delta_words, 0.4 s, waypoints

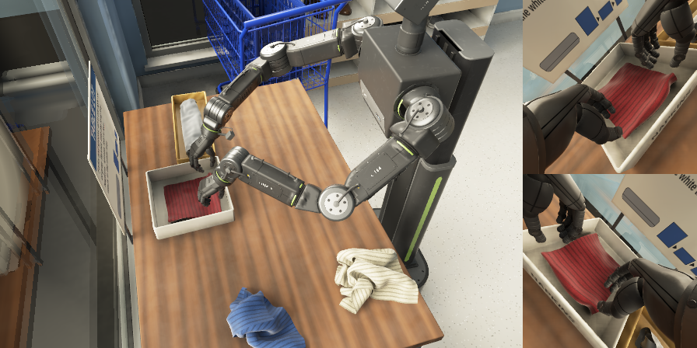R -215 1021 973, 13 99 -5, -88 9 -47, 25, tips 12 21 104, 18 58 106, 3 58 105, -11 58 102, -23 60 92. L -179 1021 845, 9 99 10, 100 -9 1, 24, tips 13 -21 104, 18 -58 105, 3 -58 105, -11 -58 102, -23 -59 92. Base. Camera 1906, -2 74 68, 100 3 0

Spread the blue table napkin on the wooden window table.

R left 1 up 30 away 4 tipnear 3 tipleft 4 open 1t500499501i500500500m500500500r500500500l501500500 L left 1 up 31 near 4 tipleft 6 close 1t500500500i500500500r500500499l500500500 B500500500
